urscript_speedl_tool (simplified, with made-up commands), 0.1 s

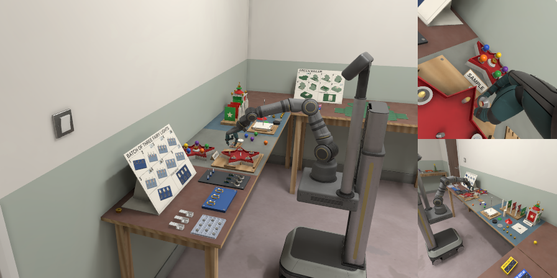R 126 768 1863, 0 100 0, -94 0 35, 13, tips 13 21 104, 12 56 105, 6 38 53. Base. Camera 1640, 0 37 93, 100 1 0

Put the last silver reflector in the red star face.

speedl(in_tool([0.037, 0.008, 0.029, 0.00, 0.00, 0.00]), a=5)
rq_move(255)
set_thumb([0.000, 0.000, 0.000])
set_index([0.000, 0.000, 0.000])
set_middle([0.000, 0.000, 0.000])
set_base([0.000, 0.000, 0.00])
